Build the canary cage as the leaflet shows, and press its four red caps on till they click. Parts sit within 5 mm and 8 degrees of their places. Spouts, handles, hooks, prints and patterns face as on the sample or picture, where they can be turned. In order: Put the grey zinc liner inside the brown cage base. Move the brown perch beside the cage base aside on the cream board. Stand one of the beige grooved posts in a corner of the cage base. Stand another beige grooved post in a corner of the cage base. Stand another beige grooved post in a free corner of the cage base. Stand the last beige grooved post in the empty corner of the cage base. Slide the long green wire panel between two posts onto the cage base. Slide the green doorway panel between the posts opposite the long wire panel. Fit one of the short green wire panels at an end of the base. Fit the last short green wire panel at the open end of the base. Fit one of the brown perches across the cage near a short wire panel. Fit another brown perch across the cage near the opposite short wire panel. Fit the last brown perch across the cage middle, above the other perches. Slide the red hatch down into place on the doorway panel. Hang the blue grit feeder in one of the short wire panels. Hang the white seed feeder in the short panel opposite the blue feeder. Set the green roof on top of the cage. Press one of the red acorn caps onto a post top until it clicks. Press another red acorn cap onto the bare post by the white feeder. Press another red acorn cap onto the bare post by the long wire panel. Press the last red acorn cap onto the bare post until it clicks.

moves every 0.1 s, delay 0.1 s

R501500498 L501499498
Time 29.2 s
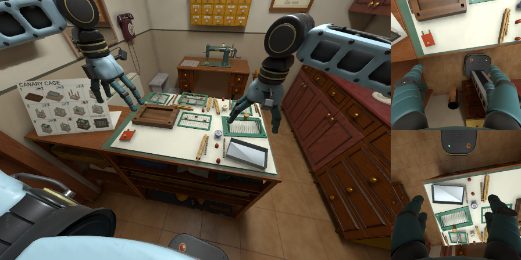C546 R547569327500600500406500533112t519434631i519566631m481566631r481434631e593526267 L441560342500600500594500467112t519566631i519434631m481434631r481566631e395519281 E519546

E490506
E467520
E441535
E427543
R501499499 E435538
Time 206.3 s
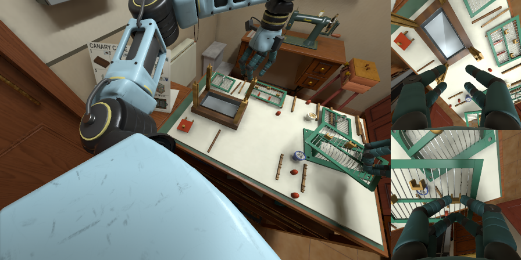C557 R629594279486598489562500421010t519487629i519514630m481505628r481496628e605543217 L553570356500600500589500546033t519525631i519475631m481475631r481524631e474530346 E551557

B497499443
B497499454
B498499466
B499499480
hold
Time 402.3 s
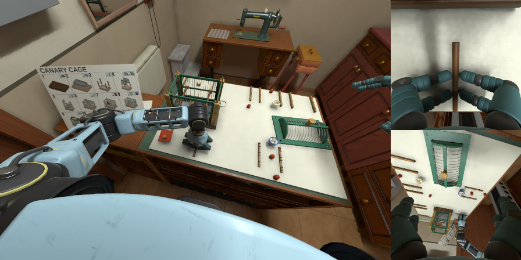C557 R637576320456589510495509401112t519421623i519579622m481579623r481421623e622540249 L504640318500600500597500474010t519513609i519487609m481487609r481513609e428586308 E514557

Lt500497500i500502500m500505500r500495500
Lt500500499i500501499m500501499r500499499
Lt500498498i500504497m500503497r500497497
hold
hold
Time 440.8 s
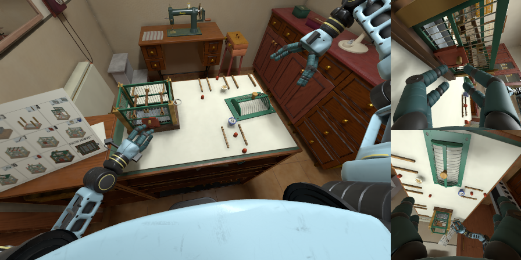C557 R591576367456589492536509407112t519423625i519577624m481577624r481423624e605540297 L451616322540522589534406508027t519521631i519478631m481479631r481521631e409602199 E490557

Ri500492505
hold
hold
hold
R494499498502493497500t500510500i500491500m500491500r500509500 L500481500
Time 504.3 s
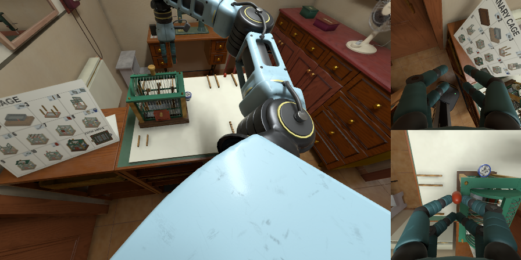C557 R472576391498600500518500402012t519488630i519516631m481506630r481494630e535537348 L370553259472593524522482596027t519521631i519478631m481479631r481521631e392549185 E450557

R438473447500483501500
R441479442e458484486
R445485437500494500500e460487485
R451496433
R458508431
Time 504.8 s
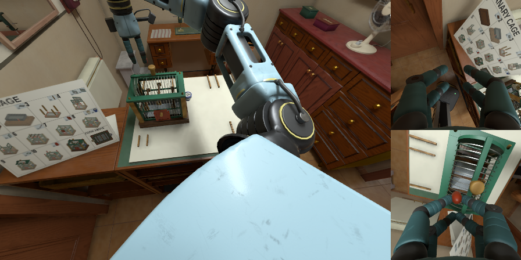C557 R447566370498600500539500408012t519488630i519516631m481506630r481494630e517531344 L370553258472593524522482596027t519521631i519478631m481479631r481521631e392549185 E450557

R467525436
R477537446
R488540463499500501500
R495535478
R500526490
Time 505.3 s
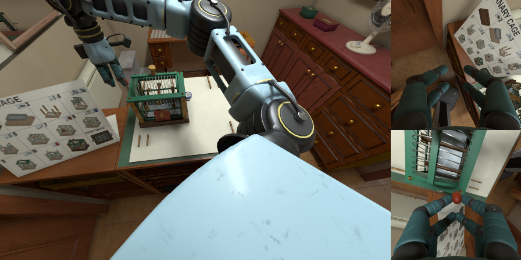C557 R433575347499600500540501408012t519488630i519516631m481506630r481494630e510534342 L370553259472593524522482596027t519521631i519478631m481479631r481521631e392549186 E450557

R501518495
R501510498
R501506498
hold
hold
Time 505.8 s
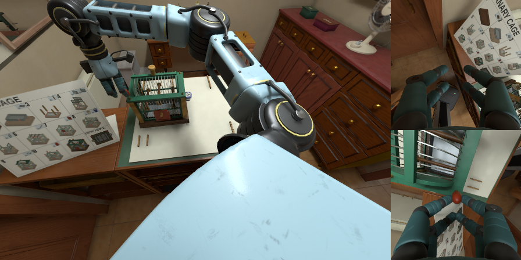C557 R433583344498600499540500408012t519488630i519516631m481506630r481494630e510537343 L370553258472593524522482596027t519521631i519478631m481479631r481521631e392549185 E450557

hold
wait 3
R502500501
hold
hold
hold
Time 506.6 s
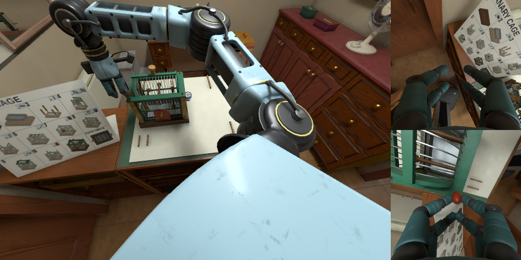C557 R433583345498600499539500408012t519488630i519516631m481506630r481494630e510537343 L370553259472593524522482596027t519521631i519478631m481479631r481521631e392549185 E450557

hold
R502500499
R501502499
R501503499500500501500
R501504500
R501503500
hold
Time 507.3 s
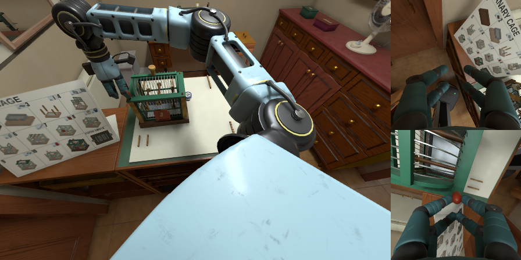C557 R433584345498600499539500408012t519488630i519516631m481506630r481494630e511538343 L370553259472593524522482596027t519521631i519478631m481479631r481521631e392549185 E450557

R501502499
R501503499
R501505499
R501506499
R501506500
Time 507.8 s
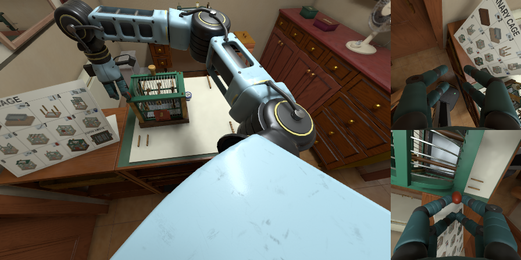C557 R433586345497600499539500408012t519488630i519516631m481506630r481494630e511538344 L370553259472593524522482596027t519521631i519478631m481479631r481521631e392549185 E450557

hold
hold
hold
hold
hold
R501502499t500512495i500481492m500484491r500516491
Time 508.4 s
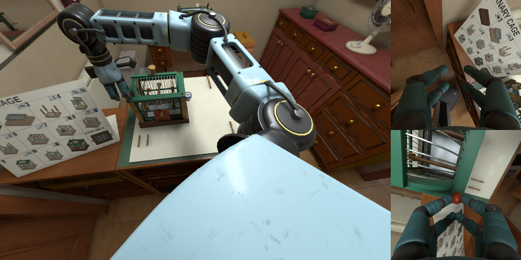C557 R433587345497600499539500408012t519488630i519516631m481506630r481494630e511539344 L370553259472593524522482596027t519521631i519478631m481479631r481521631e392549186 E450557

R501505499t500521489i500467481m500471480r500529480
R502507499t500530481i500456467m500461465r500539465
R502508500m500461465r500539465
R501508500
R501508501
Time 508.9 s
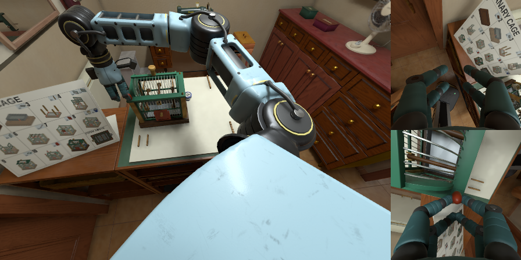C557 R433588345497600500539501408010t519489629i519515630m481505629r481496629e511539344 L370553259472593524522482596027t519521631i519478631m481479631r481521631e392549186 E450557

R501507501500500501500
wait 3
R501505501
R501503501t499522488i500465478m500468476r500532476
R501502501t500508497i500487495m500488494r500512494
R502500501t500499500i500501500m500501500r500499500
R502495501t500497500i500503500m500503500r500497500
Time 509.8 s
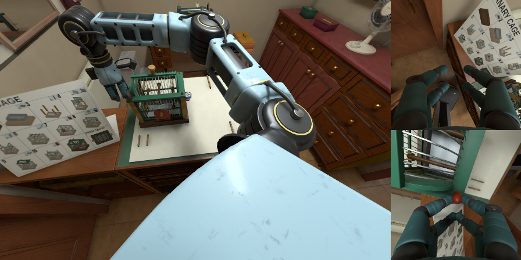C557 R433588345497600500539501408011t519489629i519516630m481505630r481495630e510539344 L370553259472593524522482596027t519521631i519478631m481479631r481521631e392549186 E450557

R502487500t500495500i500504500m500505500r500495500
R502474500t500487500i500511500m500515500r500484500
R502465499t500489501i500511500m500515501
R502471499t500493501i500505501m500513501r500487501
R502482499i500499501
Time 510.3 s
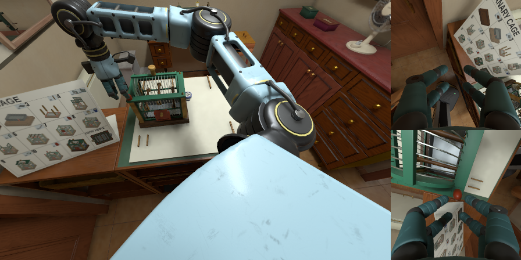C557 R433582345497600500539501408032t519477630i519525630m481517630r481483630e511537343 L370553258472593524522482596027t519521631i519478631m481479631r481521631e392549185 E450557

hold
Rm500502500
Ri500499500r500499500
hold
R501498499
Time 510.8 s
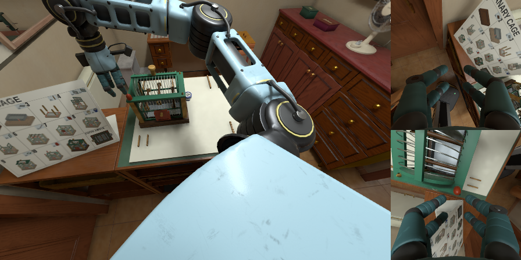C557 R433578345497600500539501408033t519476631i519525631m481524631r481476631e511535343 L370553259472593524522482596027t519521631i519478631m481479631r481521631e392549185 E450557

R501492499
R501485499
R501480499
R501479499
R502484499
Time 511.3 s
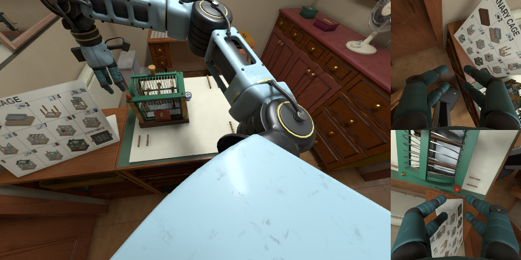C557 R433573345497600500539501408033t519476631i519525631m481524631r481476631e510534342 L370553258472593524522482596027t519521631i519478631m481479631r481521631e392549185 E450557

hold
hold
hold
hold
B499499501
B493494506
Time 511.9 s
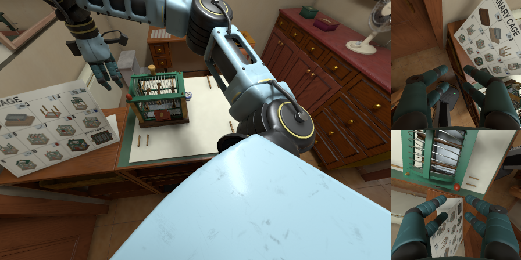C557 R433570345497600500539501408033t519476631i519525631m481524631r481476631e510532342 L370553259472593524522482596027t519521631i519478631m481479631r481521631e392549185 E450557

B483484517
B472473528
B464466535
B461463538
R503499500 B464465536
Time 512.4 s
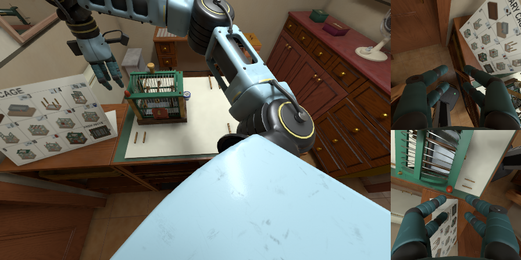C557 R434570345497600500539501408033t519476631i519525631m481524631r481476631e513532342 L372553258472593524522482596027t519521631i519478631m481479631r481521631e394549185 E450557

B471472529
B482483518
hold
hold
hold
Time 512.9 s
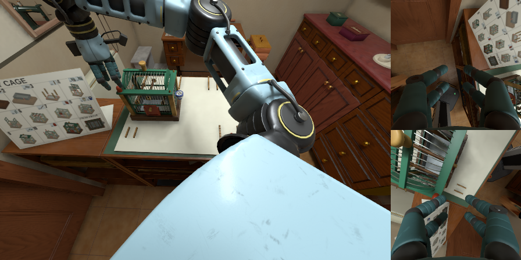C557 R432570345496600499539501408033t519476631i519525631m481524631r481476631e507532342 L370553259472593524523482596027t519521631i519478631m481479631r481521631e390549186 E450557

hold
hold
hold
hold
hold
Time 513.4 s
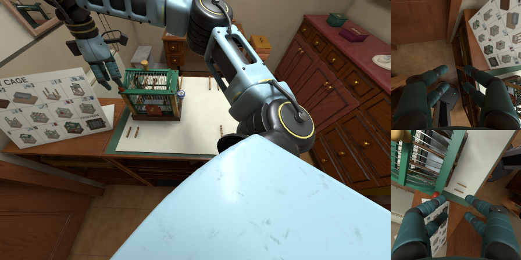C557 R433570345497600500539501408033t519476631i519525631m481524631r481476631e510532342 L371553258472593524522482596027t519521631i519478631m481479631r481521631e392549185 E450557

hold
hold
hold
R514490508502508500500
R526483517503517500500
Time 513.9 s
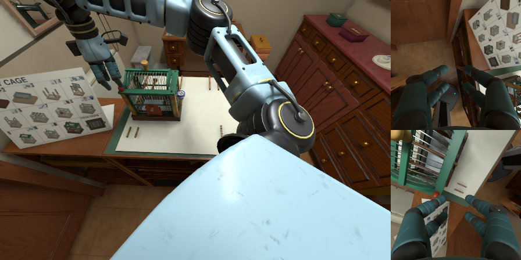C557 R433570345497600500539501408033t519476631i519525631m481524631r481476631e510532342 L370553258472593524522482596027t519521631i519478631m481479631r481521631e392549185 E450557

R544480531505527500500
R558482541507534500500
R568489548508537500500
R573495552508537501500
R574502553508537501500
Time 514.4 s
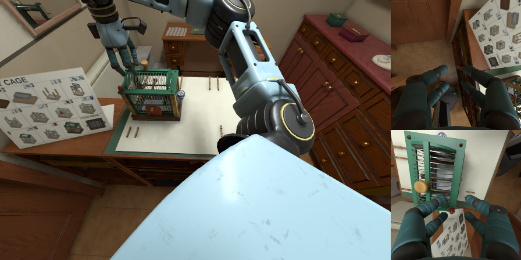C557 R449564357498600508506508401033t519476631i519525631m481524631r481476631e524530346 L370553258472593524522482596027t519521631i519478631m481479631r481521631e392549185 E450557

R574507553508536502500
R573513552508535503500
R572517552508534504500
R572522551508533504500
R571526551508532504500
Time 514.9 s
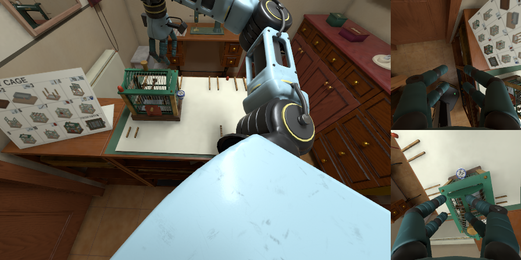C557 R477567378500598519459517410033t519476631i519525631m481524631r481476631e548536347 L370553259472593524522482596027t519521631i519478631m481479631r481521631e392549185 E450557

R570529550508532505500
R569532550508531506500
R568535549508531506500
R567538548508530507500
R566541548509529507500
